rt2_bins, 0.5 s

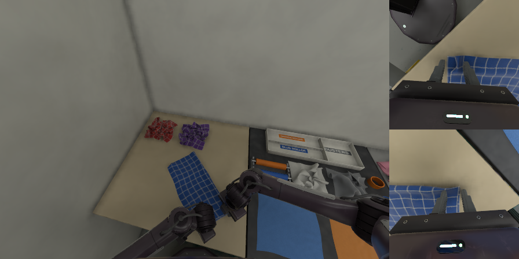R 336 -143 825, 4 3 -100, -86 -51 -5, 31. L 268 -23 826, 5 3 -100, 86 51 6, 40. Base. Head 0 49. Camera 132 -1 1594, 66 0 -75, 0 -100 0

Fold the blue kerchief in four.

0 127 129 118 128 126 128 183 129 129 117 128 127 128 162 128 128 128 128 128
